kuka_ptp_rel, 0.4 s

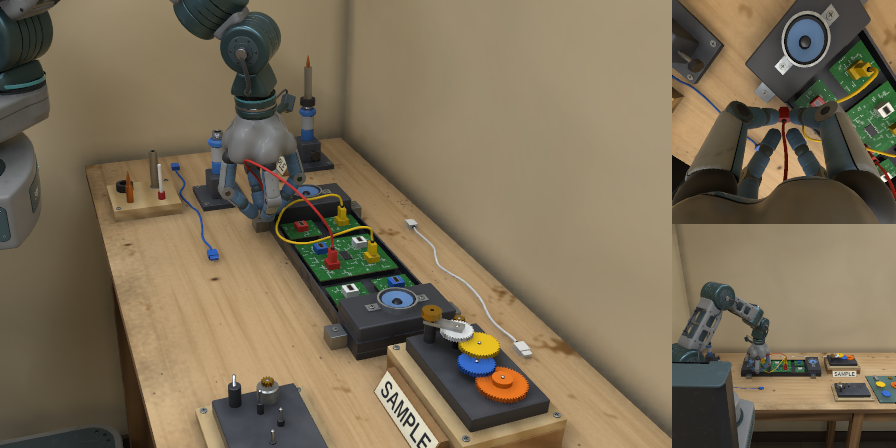R joints -56 93 34 102 -9 43 57, 500 -70 843, 7 8 -99, 4 -100 -8, 20, tips 0 -21 157, 21 0 157, 0 18 155, -19 0 156. Torso joints 574. Base. Camera 236 -1133 1359, 30 84 -45, 94 -33 3

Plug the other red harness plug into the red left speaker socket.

PTP_REL {A1 -0.60, A2 -3.76, A3 -0.55, A4 -2.13, A5 7.05, A6 3.65, A7 -0.57}
GRIP(17.0)
